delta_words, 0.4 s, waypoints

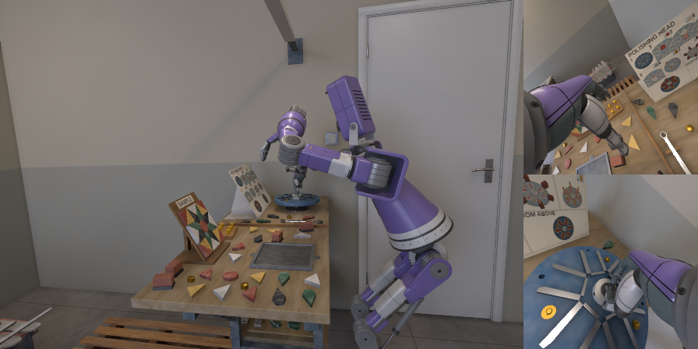R 191 387 1791, -1 100 -1, -5 1 100, 5, tips 18 32 106, 18 60 108, 6 45 63, -10 43 56. L 61 137 1446, 0 100 0, 98 0 -21, 96, tips 15 12 123, 21 -106 124, 4 -106 125, -13 -107 122. Base. Camera 480, -1 15 99, 100 5 0

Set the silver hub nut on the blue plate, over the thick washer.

R down 1 near 1 tipaway 1 cw 13 tipright 1 close 5t500506498i501493497r500500500 L right 0 B500500500
